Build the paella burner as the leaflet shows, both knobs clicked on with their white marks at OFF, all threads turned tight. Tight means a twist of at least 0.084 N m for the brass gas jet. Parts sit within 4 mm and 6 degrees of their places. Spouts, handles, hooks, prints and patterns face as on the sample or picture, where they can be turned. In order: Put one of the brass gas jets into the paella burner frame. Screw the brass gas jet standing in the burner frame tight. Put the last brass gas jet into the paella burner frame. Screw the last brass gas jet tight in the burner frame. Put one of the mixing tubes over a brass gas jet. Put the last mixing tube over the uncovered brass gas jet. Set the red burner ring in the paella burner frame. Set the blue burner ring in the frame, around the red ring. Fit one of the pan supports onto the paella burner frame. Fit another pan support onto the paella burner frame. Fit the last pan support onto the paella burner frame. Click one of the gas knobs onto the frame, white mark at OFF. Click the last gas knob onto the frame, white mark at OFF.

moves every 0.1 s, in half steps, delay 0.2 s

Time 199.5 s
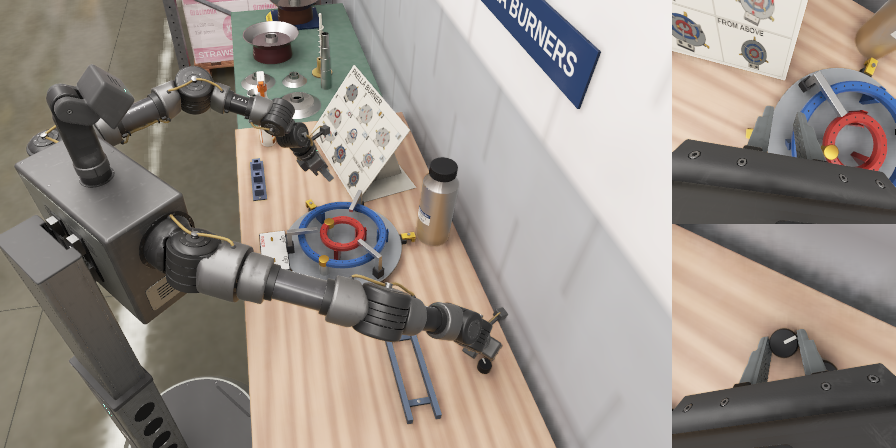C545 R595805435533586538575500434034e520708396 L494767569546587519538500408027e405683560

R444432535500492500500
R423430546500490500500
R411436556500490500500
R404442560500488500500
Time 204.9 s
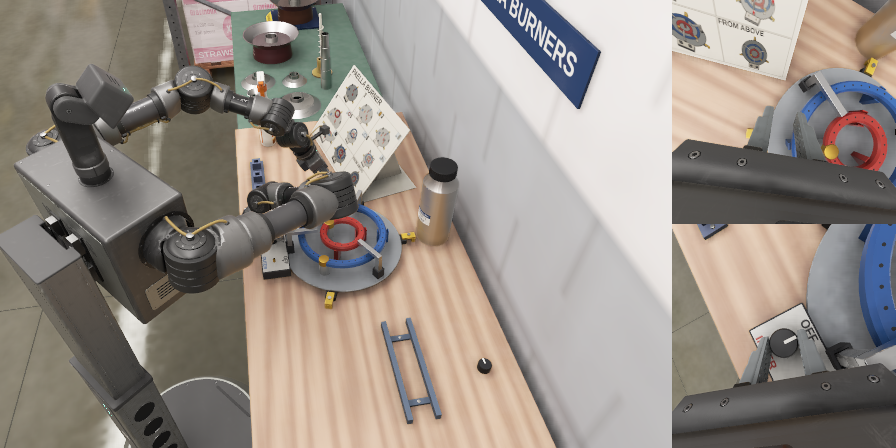C545 R448797530505586550599500489034e498706477 L494767569546586520538500408027e404683560

R500534506
R502536507
hold
hold
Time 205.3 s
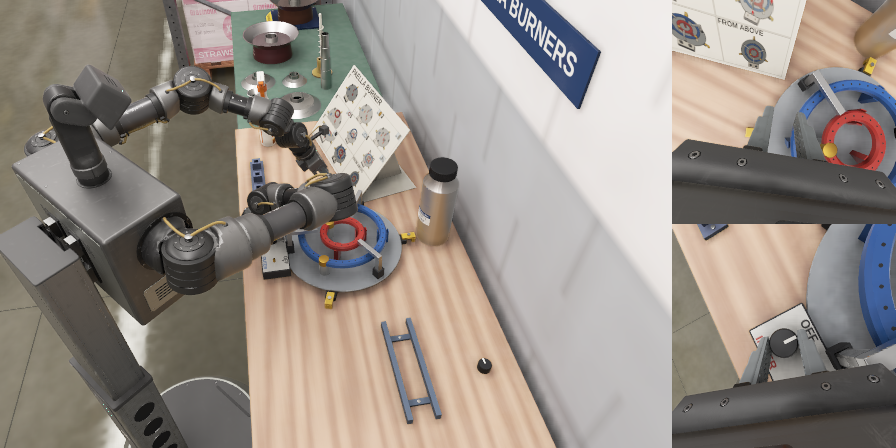C545 R448797530506586551599500489034e499706477 L493766568546586520538501408027e405683560

R500532506
R500526506
R500516503 L504504507
R500508500
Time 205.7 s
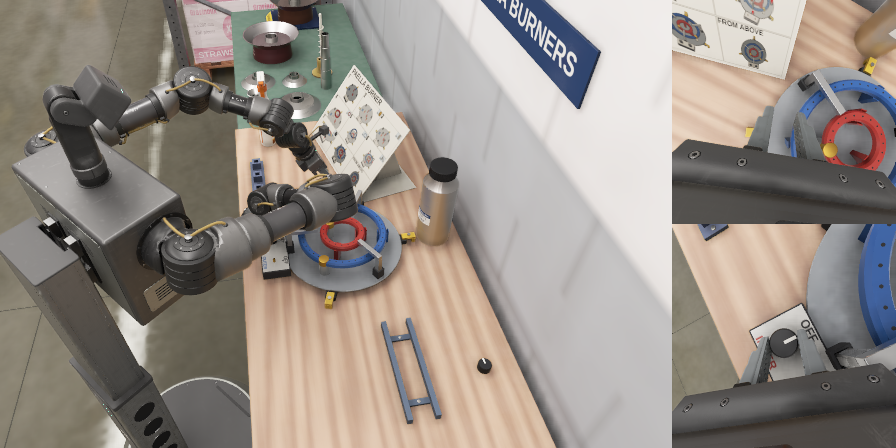C545 R448797530506586551599500489034e499707477 L493766568546586520538501408027e405683560

R499502499
R499498499
R499496499
hold
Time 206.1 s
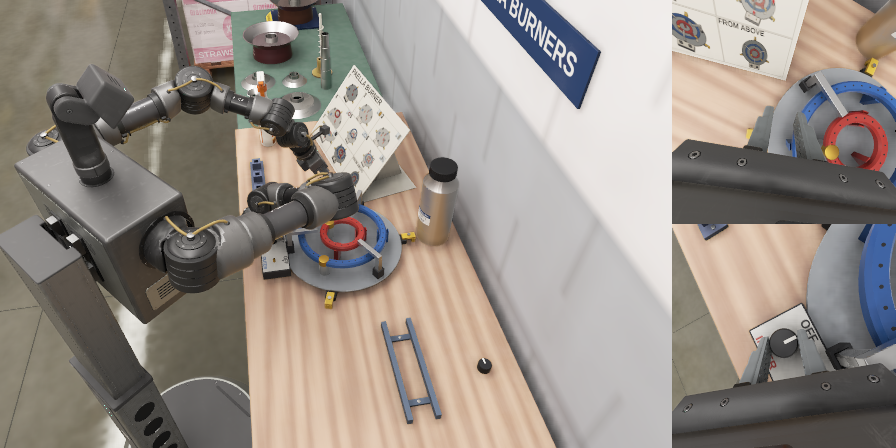C545 R448797530506586551599500489034e499706477 L494767569546587519538500408027e404683560

hold
R499496499499500501524
hold
hold
hold
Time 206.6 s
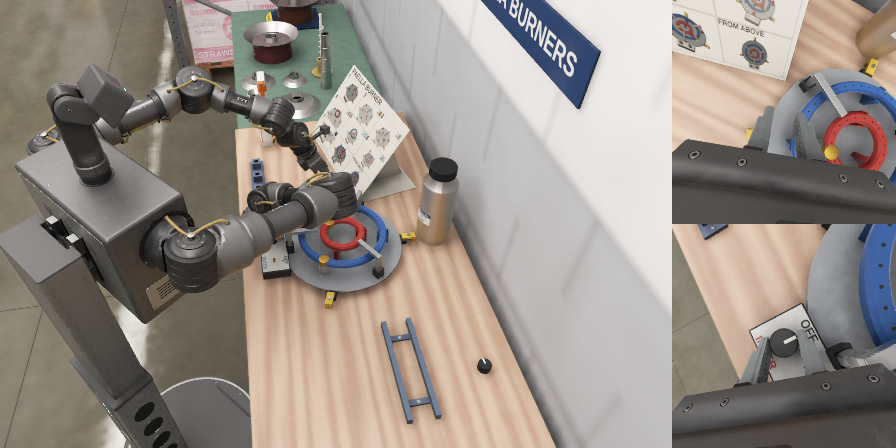C545 R448797530506586550599500489034e498706477 L494767569546587519538500408027e404683560

L500498500
R500492497 L500486500
R503480497 L500464500
R506462506499502501500 L499432501
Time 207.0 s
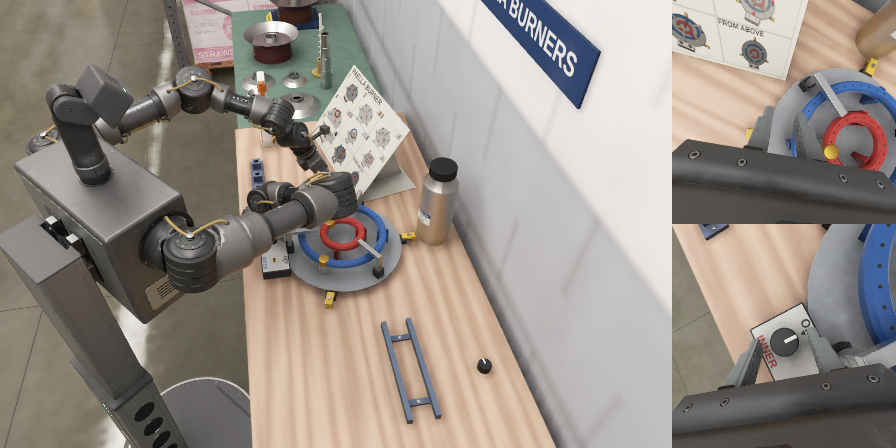C545 R448796529505586550599500489058e499706477 L494767569546587519538500408027e405683560

R517446517497504500500e499442510 L499406501
R537432527496508502500 L499392501
R557426530494510503500 L499392501
R580432515494512503500 L500416500
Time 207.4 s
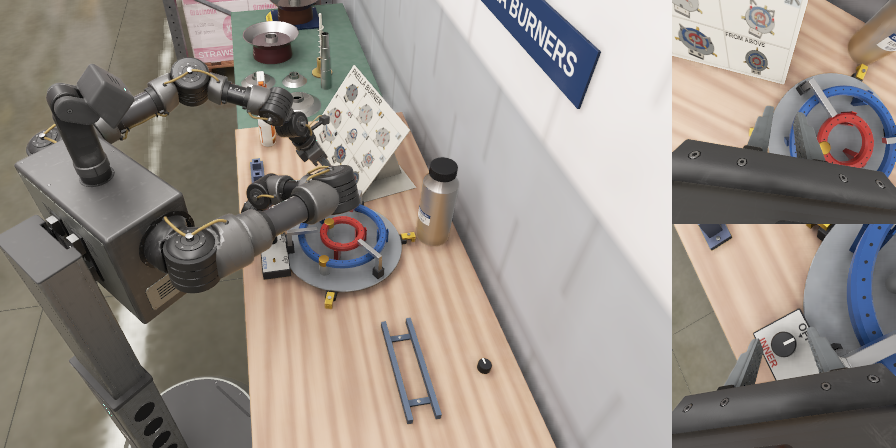C545 R450790530505587549599501488058e499700478 L494755569546586520538500408027e403676560

R597442493494512503500 L501442499
R607456469496512504500 L501472499
R609466452496512504500
R606476438494514503500e554474400
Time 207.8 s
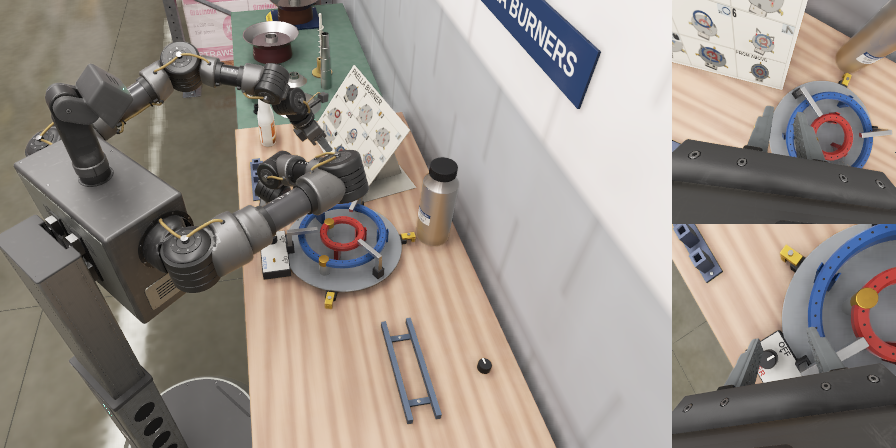C545 R464777533507589546598502480058e505687471 L493738569546586519538500408027e401665559

R604482431494514503500e547474398 L500500500500498500500
R600488427494512503500
R599494423494512503500
R600498418494512503500
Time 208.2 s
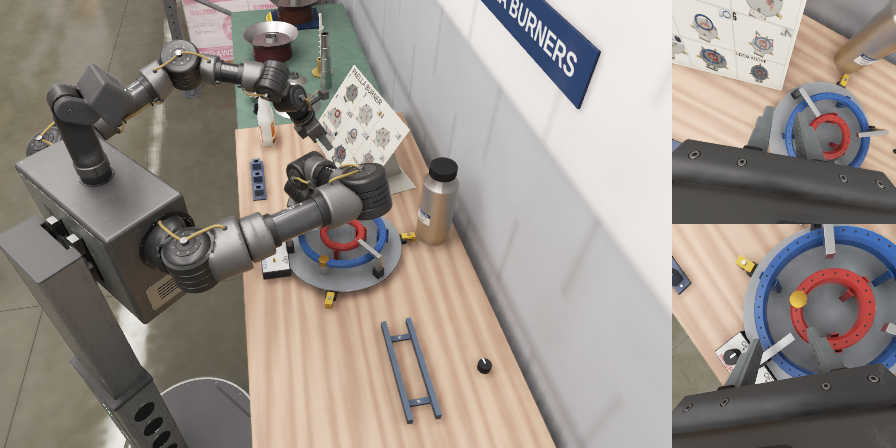C545 R485771522509590542596504472058e516681452 L494737569546587520539500408027e401664559

R598500417496514502500
R597502416496514502500e517500392
R594504416496512502500e510500396
R591506416494512503500e505502402
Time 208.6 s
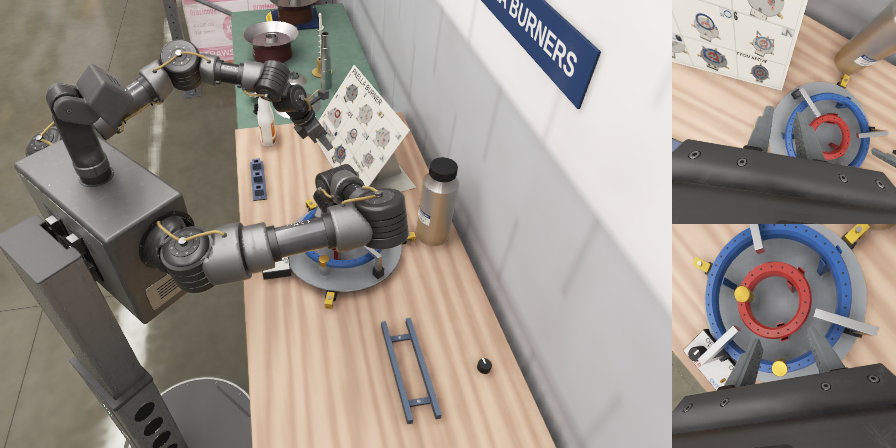C545 R504770507510592538593505464058e522681430 L494737569546587520539500408027e401664559

R591508416494514503500e501508409
R591510413494514500500e497508417
R590512411494514500500e494508422
R590512411496512502500e490506427
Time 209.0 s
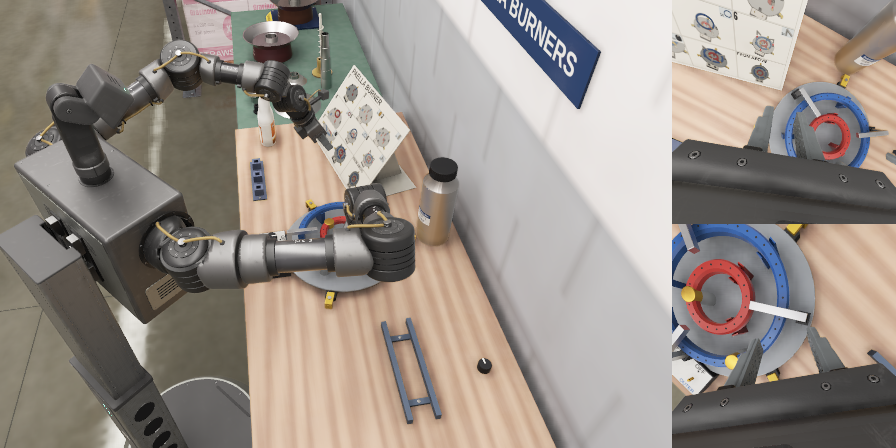C545 R522771490512593535589505456058e524682410 L494737569546587520539500408027e401664559

R590514411496512502500
R590516411496514502500
R588516410494514500500
R588518410494514500500
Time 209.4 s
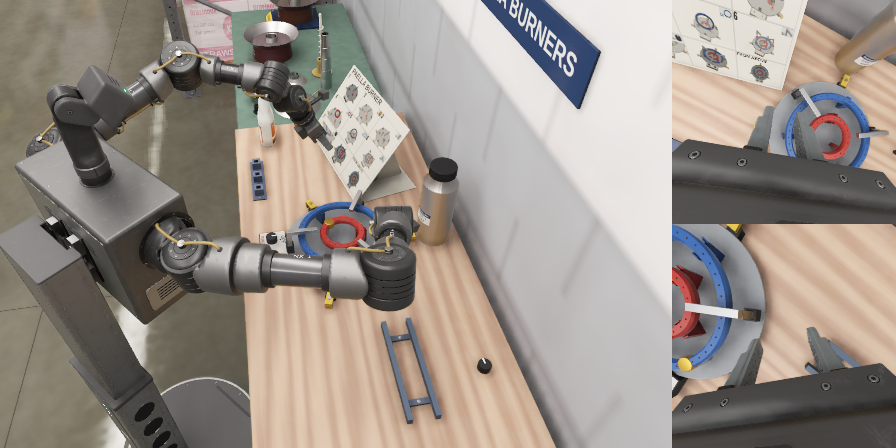C545 R540774473513594531585505448058e522683396 L494737569546587520539500408027e401665559

R587520412494512500500
R587524412497514500500
R585526410497514500500e495510485
R584528412496514499500e499508499
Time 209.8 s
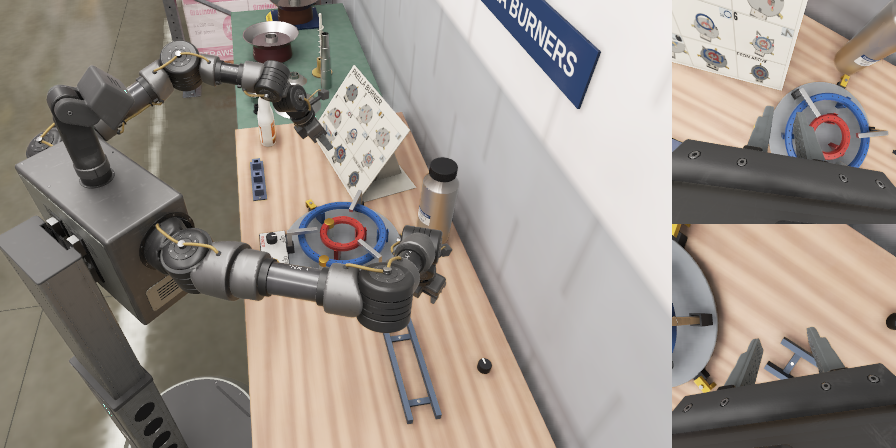C545 R558777455515595526580504440058e520686387 L494737569546586520539500408027e401665559

R587530412494514500500e504518510
R586538413496514499500
R581544417496514499500
R575550427496512499500
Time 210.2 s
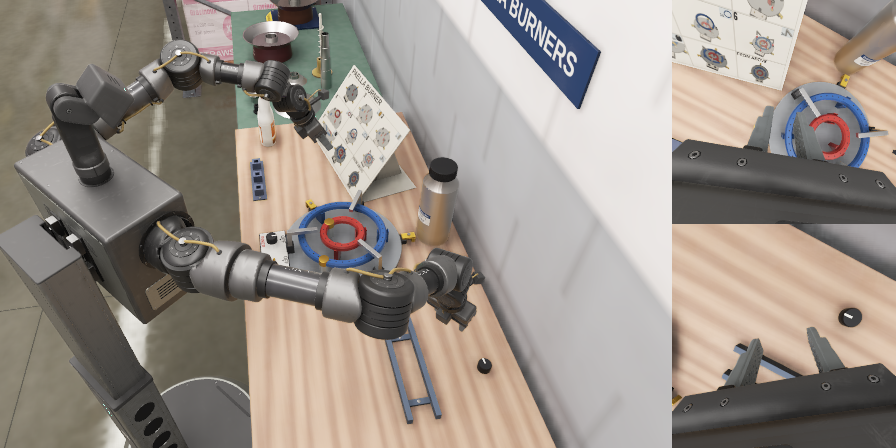C545 R574783437517596522574503433058e520689386 L494737569546587520539500408027e401664559

R565554438496512499500
R547546459
R531536477499506499500
R514518491
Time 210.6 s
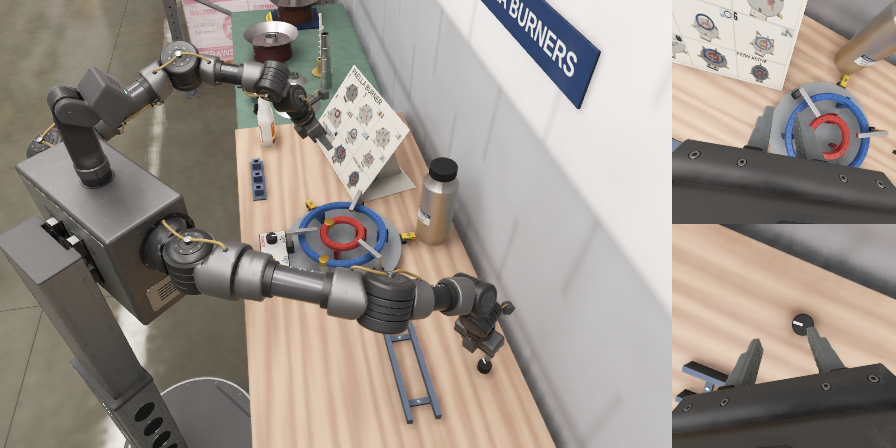C545 R589792422518597519568501427058e522697394 L494737569546586520539500408027e401665559

hold
hold
hold
R500500500
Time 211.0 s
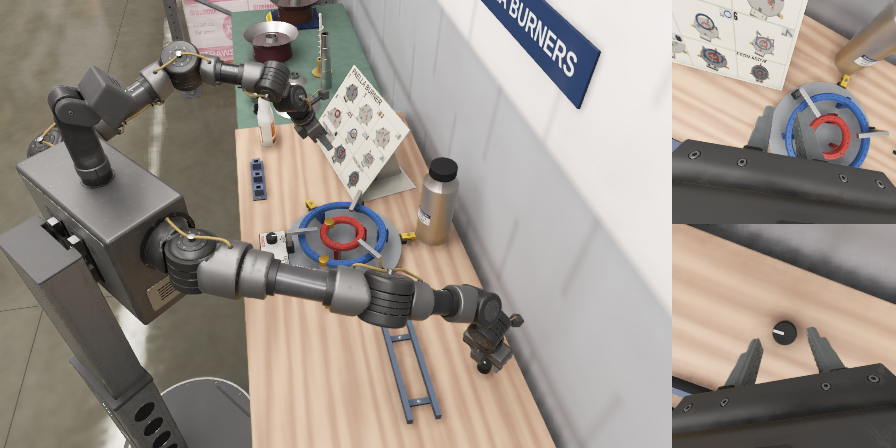C545 R593797419519597518567500425058e522702399 L494737569546587520539500408027e401665558

hold
hold
R499508501
R500518503
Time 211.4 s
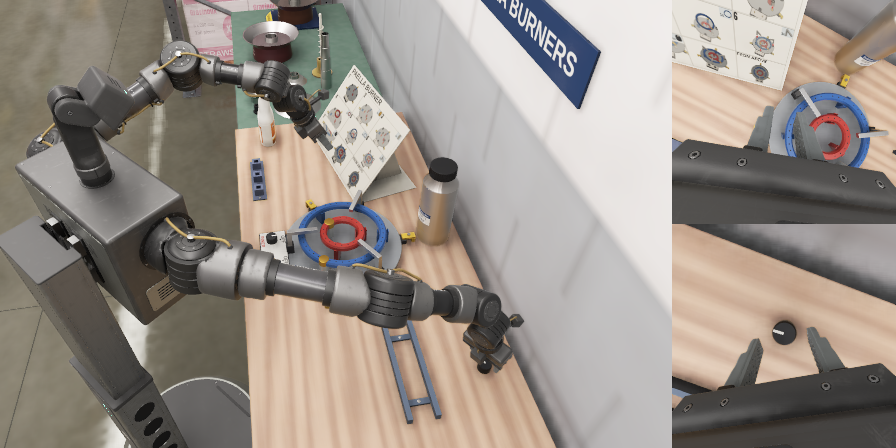C545 R593797419519597518566500425058e522702399 L494737569546587520539500408027e401665558

R503532503
R504540504497500500500
R504536504
R504524504
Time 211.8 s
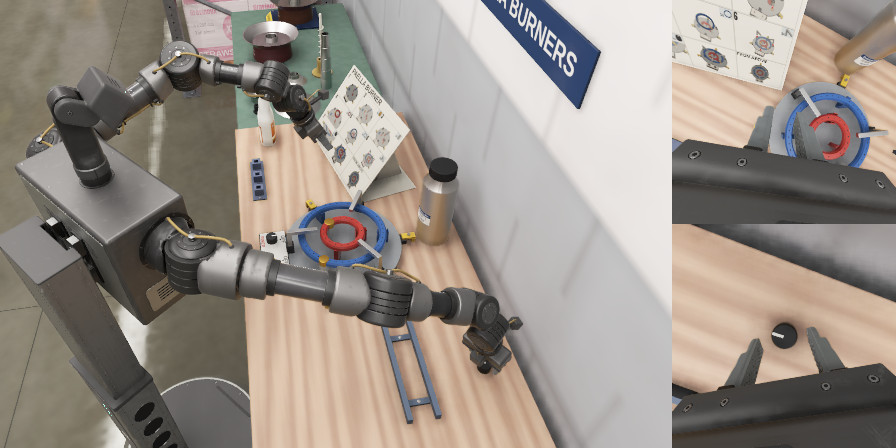C545 R594802419519597518566500425058e522705401 L494737569546587520539500408027e401665558

R501512501
hold
hold
hold
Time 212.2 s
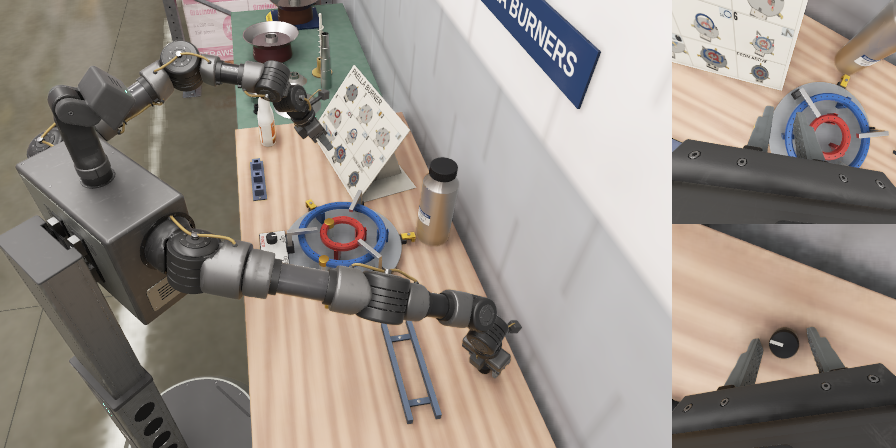C545 R594806420519597516566500425058e522711406 L494737569546587520539500408027e401665558

hold
R500500500500500500460
R500498500500500500460
R499498499500500500460
R499498499500500500460
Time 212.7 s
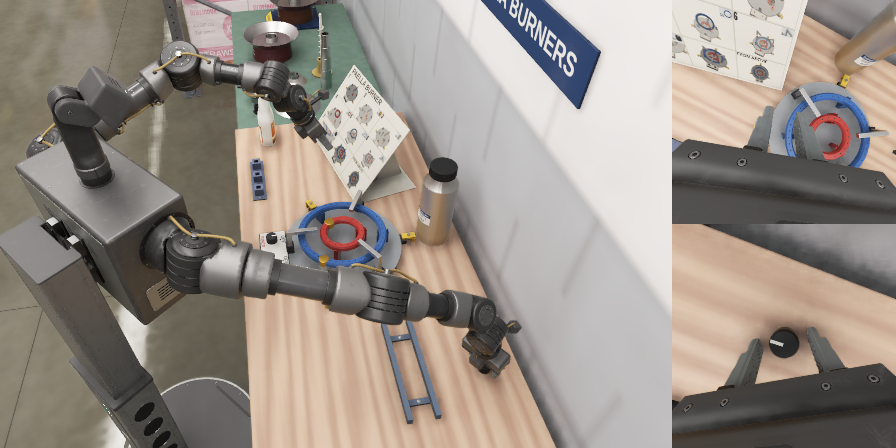C545 R594806420519597516566500425058e522711406 L494737569546587520539500408027e401665558

R500500500500500500465
hold
R497492503500502500500
R494478503500504500500
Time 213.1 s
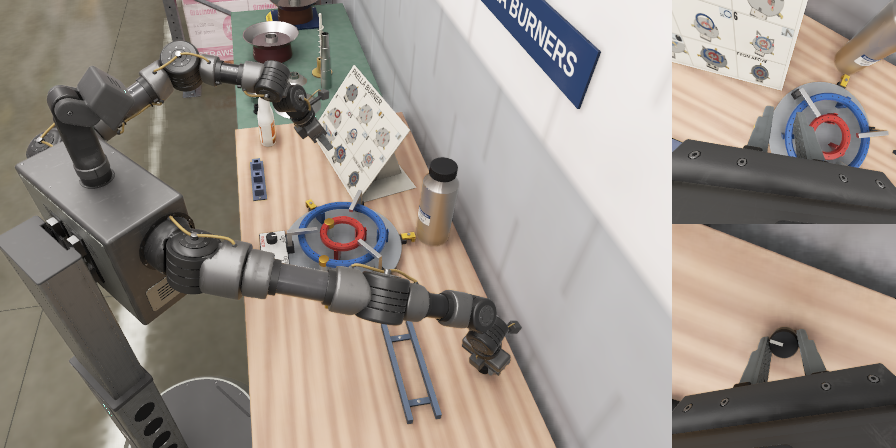C545 R594806420519597516566500425034e522711406 L494737569546587520539500408027e401665558

R482456510500510500500
R462436522500518500500
R437428537501526501500
R416432547501530501500
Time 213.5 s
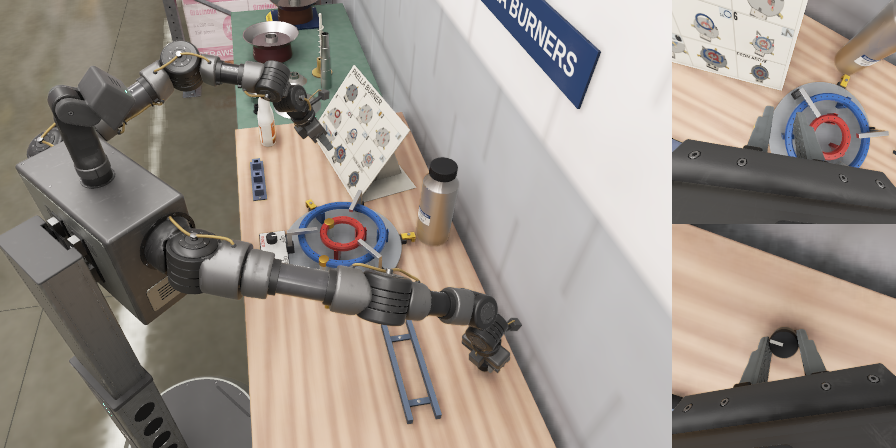C545 R593802421520597516564499423034e522706402 L494737569546587520539500408027e401665558

R405446556500532500500
R400458562500532500500
R398468563499534501500
R395472563500534503500e503484506
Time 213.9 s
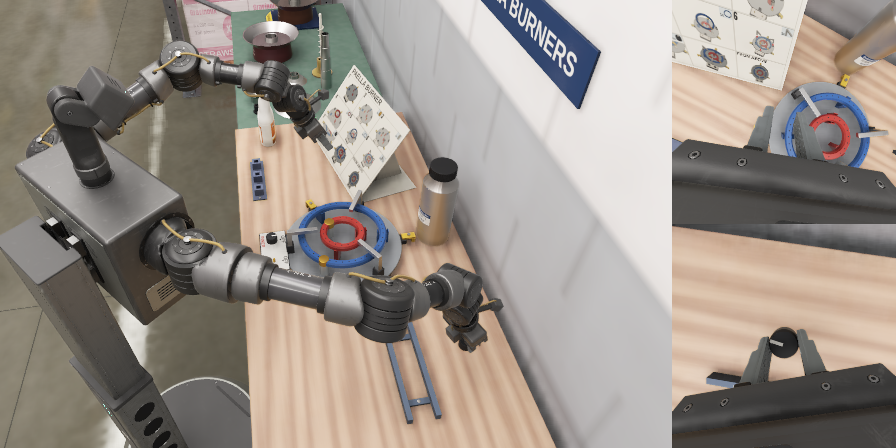C545 R579789429523597512548500412034e520694387 L494737569546587520539500408027e401665558

R394476565500534503500e509486522
R391480565500532503500e512488539
R391484565499534501500e516492556 Le500502500
R393486566499534501500e517490572 Le501500499
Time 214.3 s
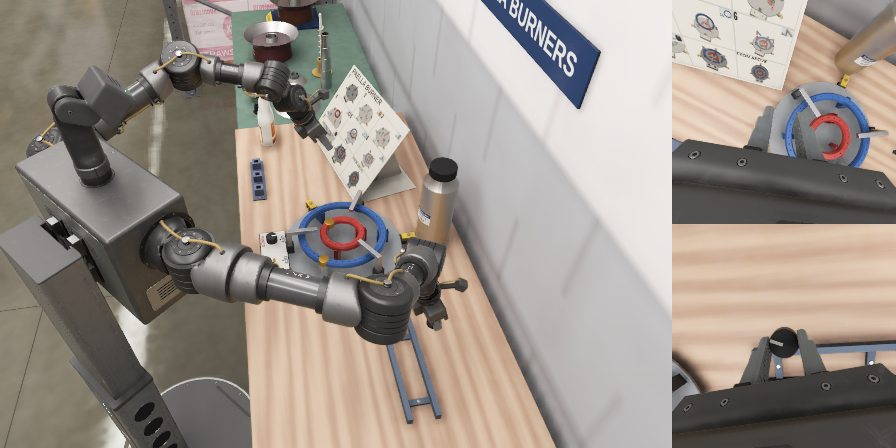C545 R559783442525597507527500404034e520691386 L494737569546587520539500408027e401664559

R391490568500534503500e516490587
R390492566500534503500e514474607
R390494566499534501500e509460630
R390492564499534501500e501460639
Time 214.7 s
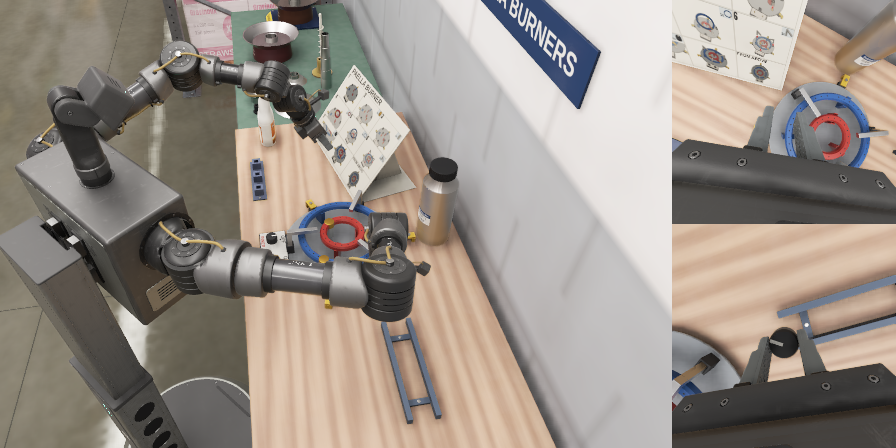C545 R538780454526597502505500400034e523689398 L494737569546587520539500408027e401665558

R390494566499534501500e490462647
R390496564499534501500e478468648
R391498565499534501500e463466655
R393500564500534500500e454476647
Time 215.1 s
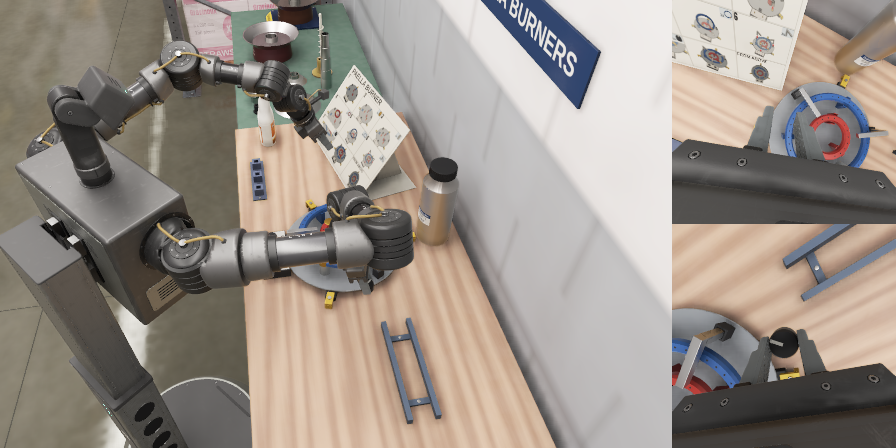C545 R517779467525597496483500401034e523682424 L494737569546587520539500408027e401665558

R391502565501534501500e445486636
R390506564501534501500e435486632
R391506562500534500500e431492622
R391508565500534500500e425504614
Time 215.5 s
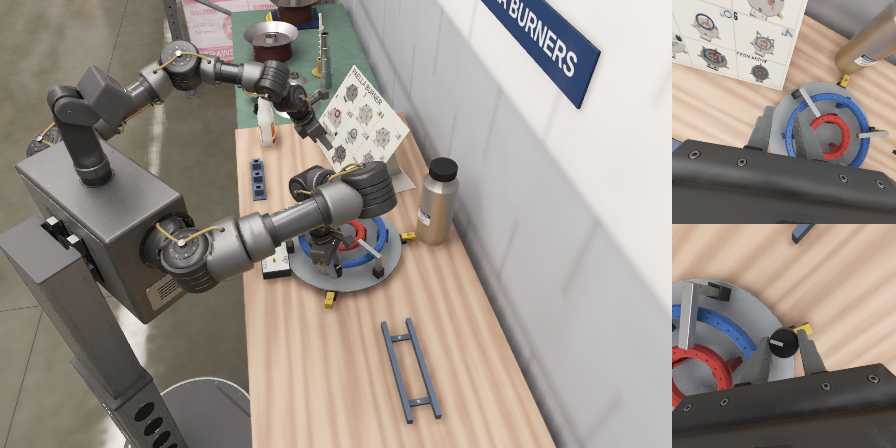C545 R496779480524597490461500408034e515677453 L494737569546587520539500408027e401665558

R391516565501532501500e425522599
R393520564501532501500e416514594
R397526562501532501500e410514589
R404538558500532500500e416532577
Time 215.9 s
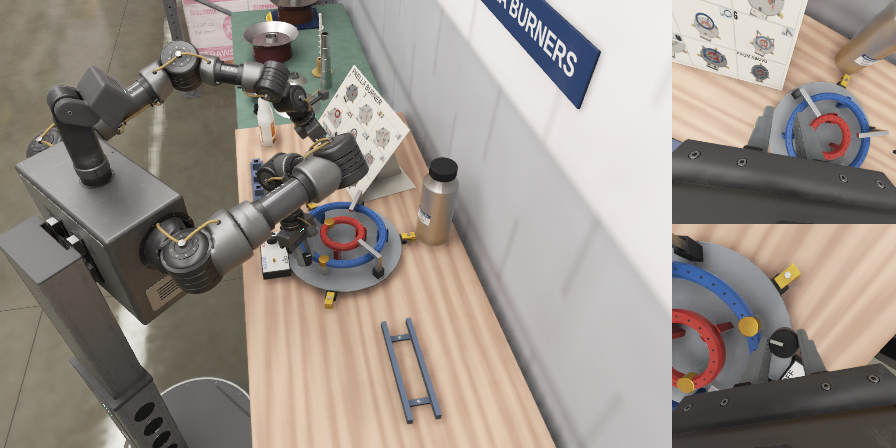C545 R475781493521597485441500419034e500678476 L494737569546587520539500408027e401665558

R419544547500528500500e435546557
R441544533501522501500e454546537
R469532518501514501500
R489516506
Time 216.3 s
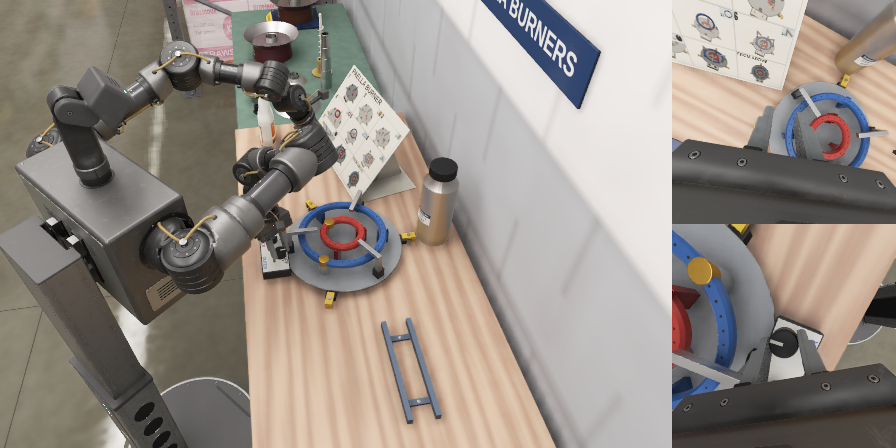C545 R456788504517597481426500433034e484683491 L493737569546587520539500408027e401665558

hold
hold
hold
R500502500
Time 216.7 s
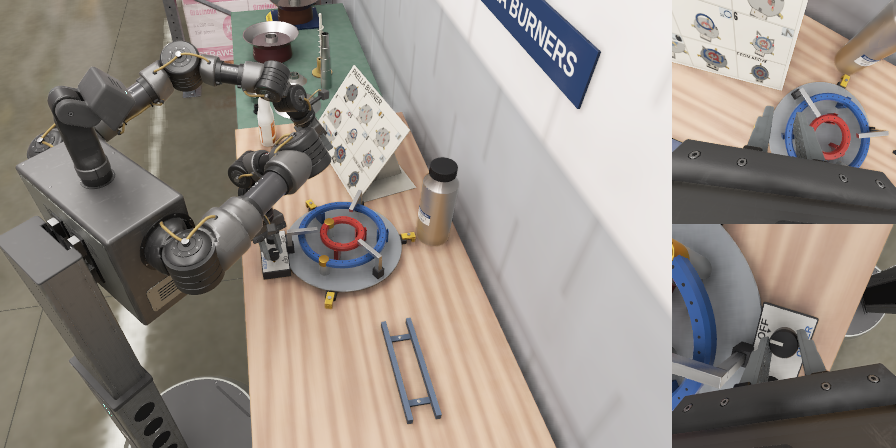C545 R452792506515597480422500438034e481687494 L494737569546587520539500408027e401665558

R500504500
R500510500
R500516500
R500520500
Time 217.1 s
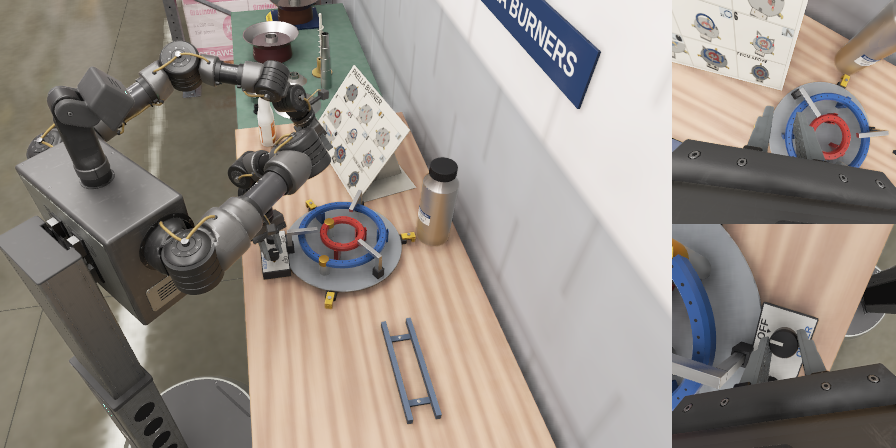C545 R452792506516597480422500438034e481688494 L494737569546587520539500408027e401665558

R499522501
R499518501
R500512500
R500506500
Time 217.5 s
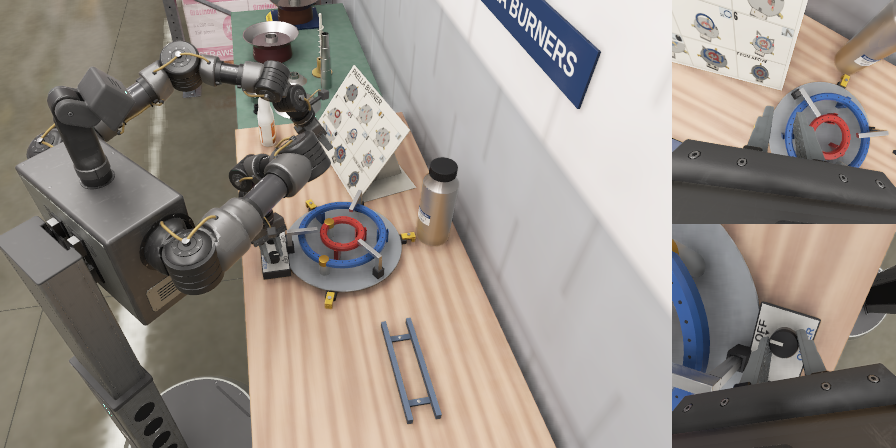C545 R452796506516597480422500438034e481691494 L494737569546587520539500408027e401665558

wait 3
R500504500
R500506500
R501512499
R501518499
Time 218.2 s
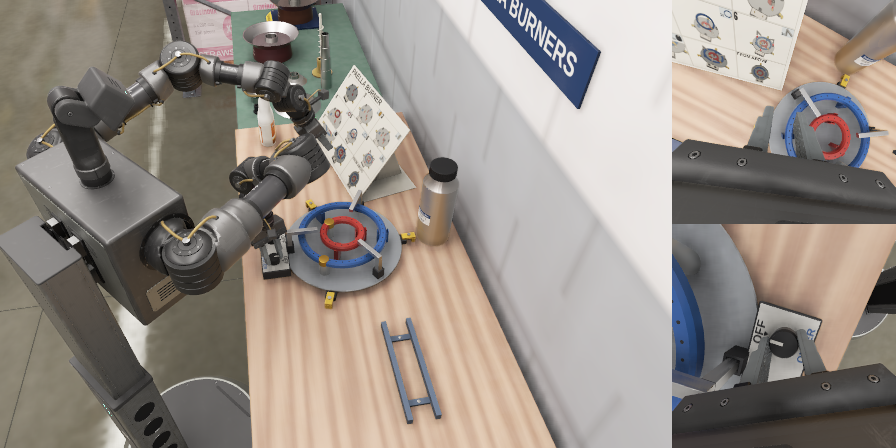C545 R452797506516597480422500438034e480692494 L494737569546587520539500408027e401665558

R501524499
R501528499
R503532497
R503534497
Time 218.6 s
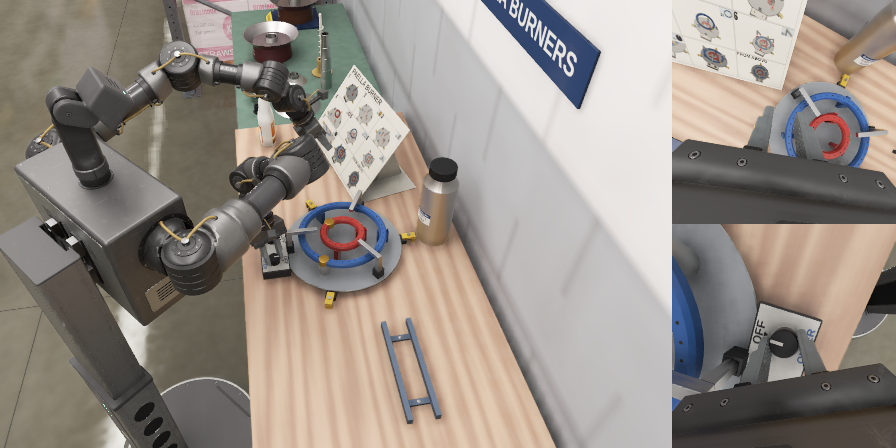C545 R452798506516597480422500438034e480692494 L493736569546586520539500408027e401665558

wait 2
R501530499
R501524499
R501514499
R500506500
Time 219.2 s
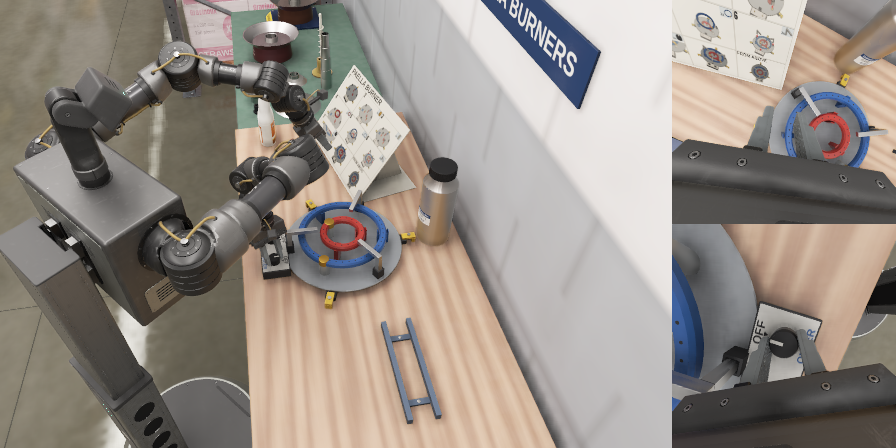C545 R452798506516597480422500438034e480693494 L493736568546586520539500408027e401665558

R500500500500500500500
R499496501
hold
hold
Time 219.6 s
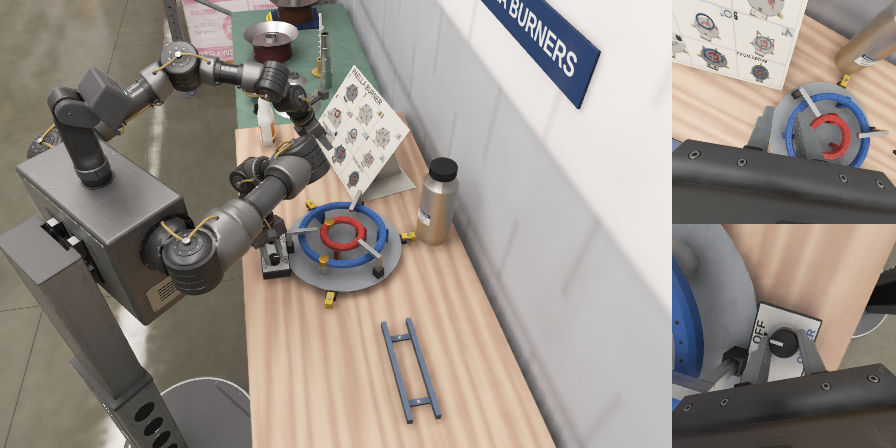C545 R452798506515597480422499438034e481693494 L494737569546587520539500408027e401665558

R499494501500500500514
hold
hold
R500496500
R500500500
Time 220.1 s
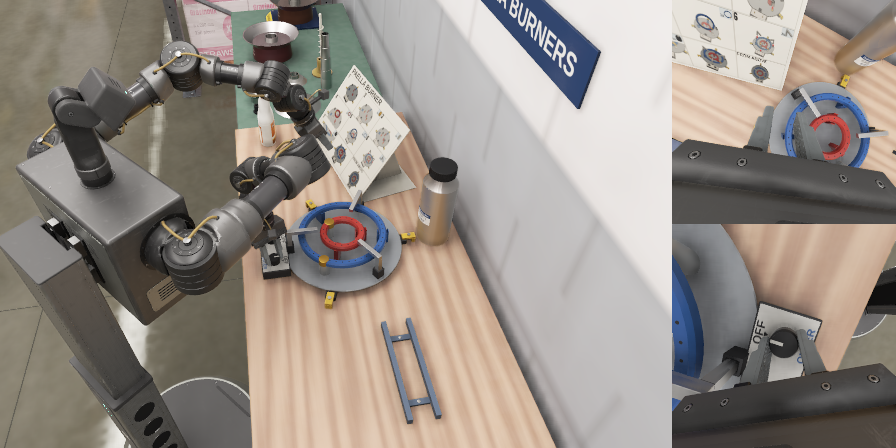C545 R452797506515597480422499438039e480692494 L494737569546587520539500408027e401665558

R499494501
R496484504501498501500
R486474512507494501500
R478466520513488501500e490466504
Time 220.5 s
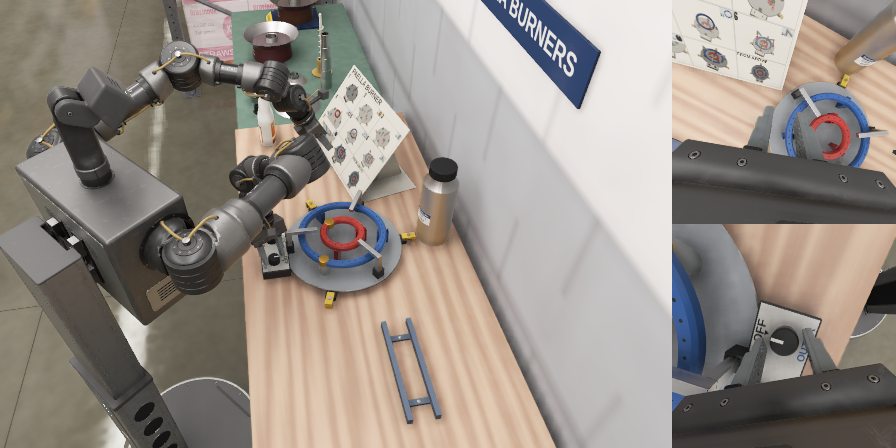C545 R452796507515597480422499438048e480692494 L494737569546587520539500408027e401665558

R465462531518482501500
R464462538524476501500
R470456543527472501500
R483448541528470499500
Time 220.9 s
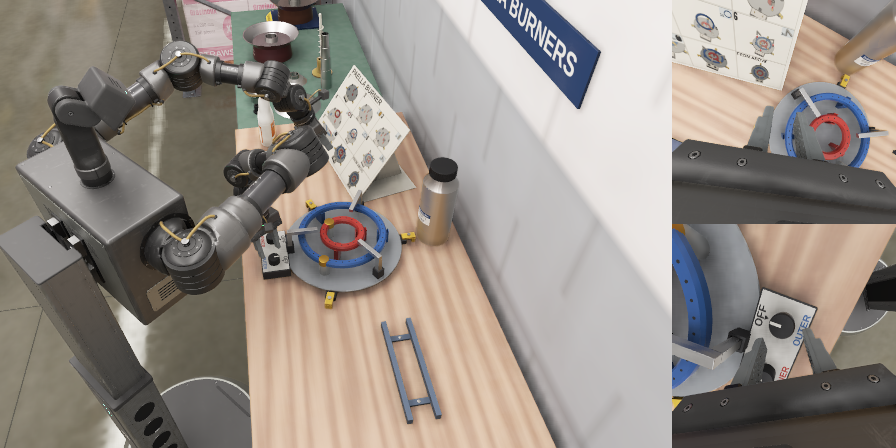C545 R448790510516598488426504432048e479686495 L494737569546587520539500408027e401665558

R498442537528470496500
R512438534530470495500
R522438529530472495500
R528438526528472494500e532448467
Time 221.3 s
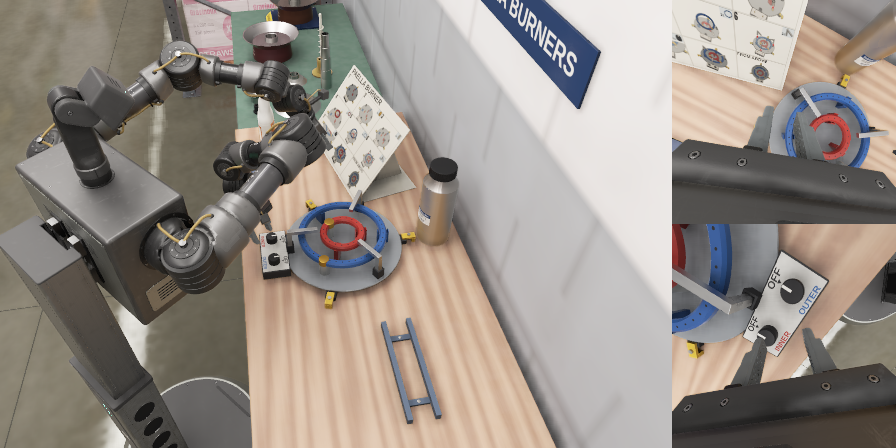C545 R444781518517598510441518421048e479677494 L494737569546587520539500408027e401665558

R533440523528472491500e534454464
R537438522529470489500e537458458
R539440520529472489500
R540440519529474487500
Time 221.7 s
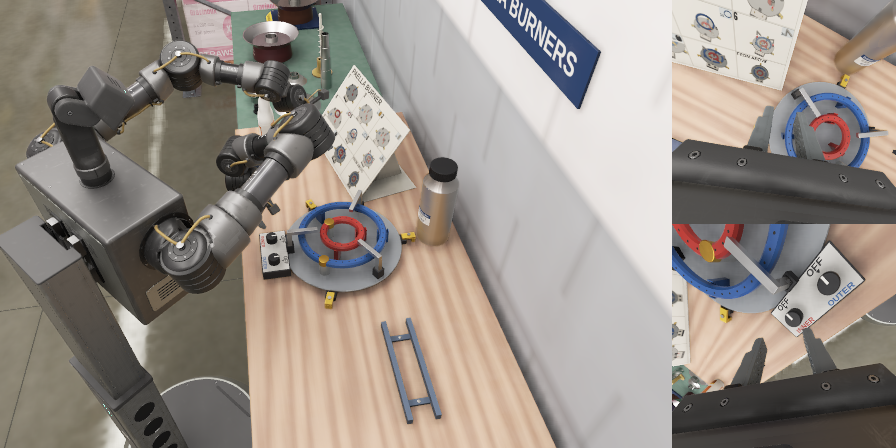C545 R449768524517593532458536417048e484668488 L494737569546587520539500408027e401665558

R539444520528476485500
R534450519525478485500
R526462516518484490500
R516474512513490493500
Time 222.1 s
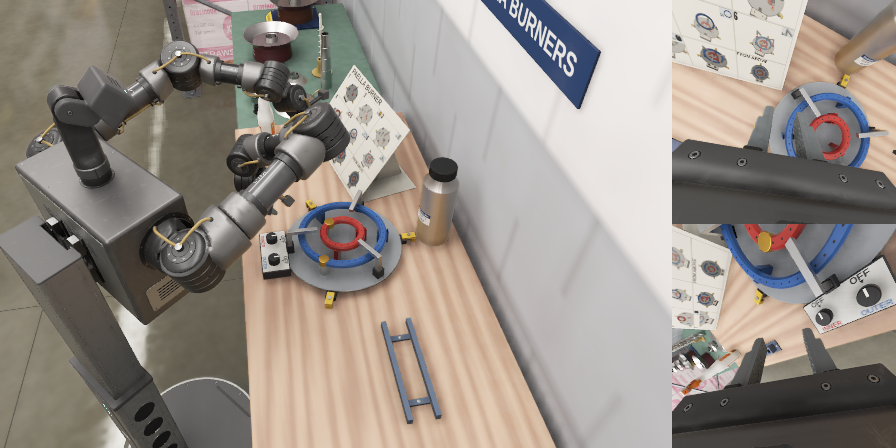C545 R457757528517583553478555420048e493662479 L494737569546587520539500408027e401665558

R509486508507494496500
hold
hold
hold
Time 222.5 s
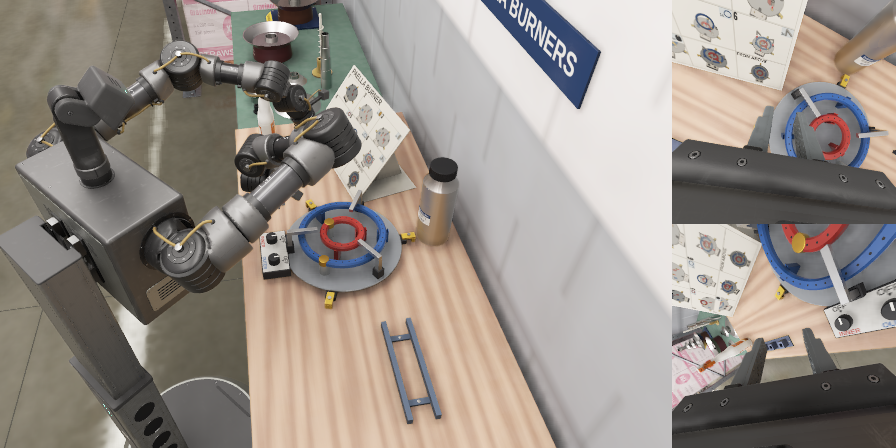C545 R461751530517577562488564424048e498661473 L494737569546587520539500408027e401665558

hold
hold
hold
hold
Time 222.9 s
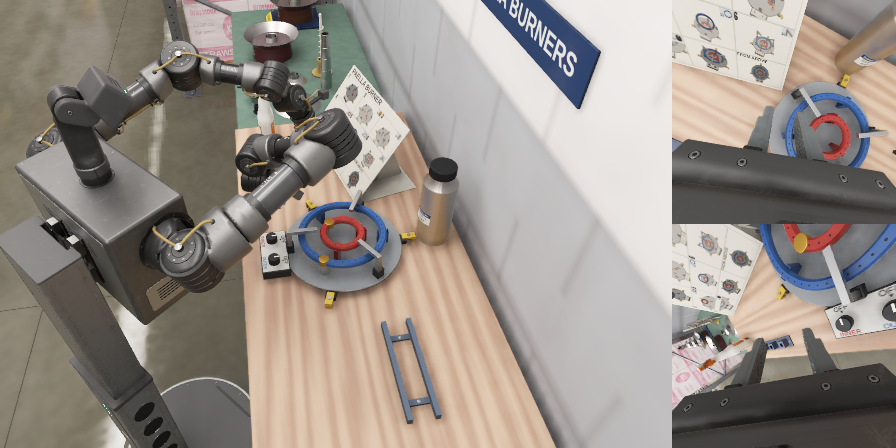C545 R461751530517577562488564424048e498662473 L494737569546587520539500408027e401665558

hold
hold
hold
hold
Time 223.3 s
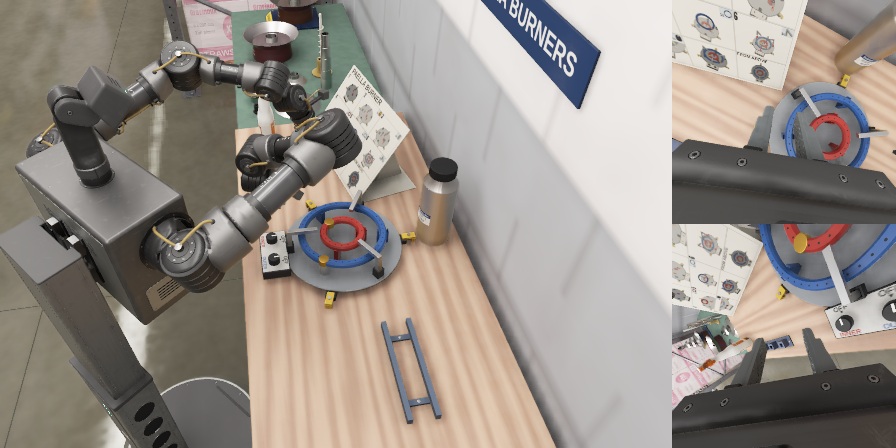C545 R461751530517577562488564424048e498662473 L494737569546587520539500408027e401665558

done
